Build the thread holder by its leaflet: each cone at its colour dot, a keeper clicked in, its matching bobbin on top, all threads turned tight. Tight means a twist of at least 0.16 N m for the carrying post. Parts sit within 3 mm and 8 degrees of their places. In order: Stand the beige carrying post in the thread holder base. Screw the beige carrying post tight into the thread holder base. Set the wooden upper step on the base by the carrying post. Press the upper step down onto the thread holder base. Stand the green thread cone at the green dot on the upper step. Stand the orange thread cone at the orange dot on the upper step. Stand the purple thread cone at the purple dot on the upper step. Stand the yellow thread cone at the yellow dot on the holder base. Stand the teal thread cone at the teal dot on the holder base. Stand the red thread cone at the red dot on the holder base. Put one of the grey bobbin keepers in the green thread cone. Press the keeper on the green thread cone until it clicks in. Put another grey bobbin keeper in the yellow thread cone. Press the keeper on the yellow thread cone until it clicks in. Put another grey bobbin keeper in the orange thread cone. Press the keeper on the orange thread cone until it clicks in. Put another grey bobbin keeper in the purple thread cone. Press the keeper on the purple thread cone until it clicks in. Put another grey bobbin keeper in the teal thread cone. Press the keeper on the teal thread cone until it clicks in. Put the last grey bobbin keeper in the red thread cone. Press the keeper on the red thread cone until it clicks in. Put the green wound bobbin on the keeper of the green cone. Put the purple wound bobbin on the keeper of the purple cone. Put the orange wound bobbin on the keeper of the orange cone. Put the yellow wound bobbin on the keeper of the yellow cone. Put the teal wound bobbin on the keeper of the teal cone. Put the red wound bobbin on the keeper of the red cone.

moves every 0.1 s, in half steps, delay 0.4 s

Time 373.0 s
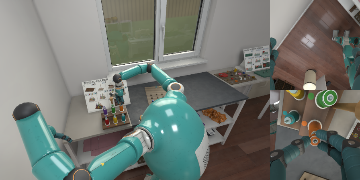C534 R454678474498600501444498583009t500484646i512509647m488511647e520617510 L399630333500600500560500580126t500575645i512426647m488426647e450594285

hold
hold
hold
hold
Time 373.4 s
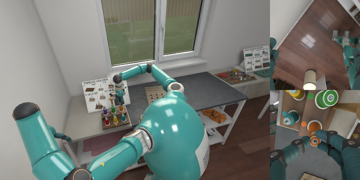C534 R454679474498600501444498583009t500484646i512509647m488511646e520618510 L399630333500600500560500580126t500575645i512426647m488426647e450594285

hold
Rt500506498i500495498m500496499
R501502502t500501500i500499500m500499500
R501500502t500499500i500501500m500501500
R500496500t500498500i500503500m500503500
R500482500t500497500i500504500m500504500
R506466506500502500500t500494500i500509500m500507500
R524464528500506500500t500492500i500512500m500510500
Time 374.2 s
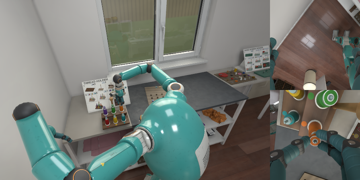C534 R454679474498600501444498583011t500483646i512510647m488512647e520618510 L399630333500600500560500580126t500575645i512426647m488426647e450594285

R550474552500510500500t500495500m500508500
R571488575500516500500
R586500589500522500500e608494529
R589510595500528500500e613494522
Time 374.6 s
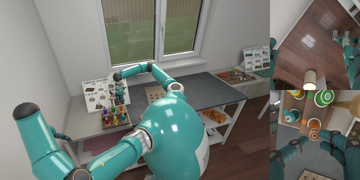C534 R455674475498600501444498583022t500478646i512516647m488517647e521616510 L399630333500600500560500580126t500575645i512426647m488426647e450594285

R588516593500530500500
R588520593501532497500
R589520595501536497500
R589522595500538500500
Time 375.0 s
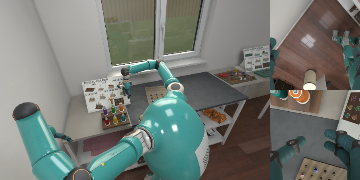C534 R471672492498600501456498590032t500475646i512524647m488524647e539614516 L399630334500600500560500580126t500575645i512426647m488426647e450594285

R588524593500538500500
R588526593502538499500
R588528593501540497500
R588528593500540500500
